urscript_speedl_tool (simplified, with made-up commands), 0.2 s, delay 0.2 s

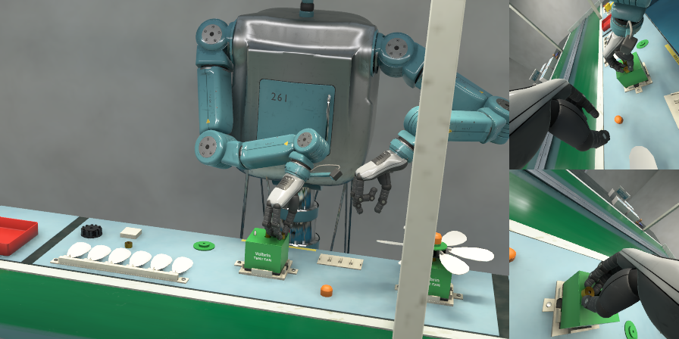R 96 710 1700, 0 100 0, -73 0 -69, 11, tips 14 33 123, 24 60 125, 6 59 124. L 286 607 1617, 0 100 -1, 97 0 25, 16, tips 15 -25 124, 16 -68 125, 7 -44 74. Base. Camera 810, 1 31 95, 100 -5 0

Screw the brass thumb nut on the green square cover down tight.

right: speedl(in_tool([0.001, 0.001, -0.011, 0.01, 0.00, -0.17]), a=5)
right: rq_move(255)
right: set_thumb([-0.007, -0.051, 0.019])
right: set_index([0.006, 0.023, 0.005])
right: set_middle([-0.003, 0.017, 0.005])
left: speedl(in_tool([0.000, 0.000, 0.000, 0.00, 0.00, 0.00]), a=5)
left: rq_move(215)
left: set_thumb([0.000, 0.000, 0.000])
left: set_index([0.000, 0.000, 0.000])
left: set_middle([0.000, 0.000, 0.000])
set_base([0.000, 0.000, 0.00])
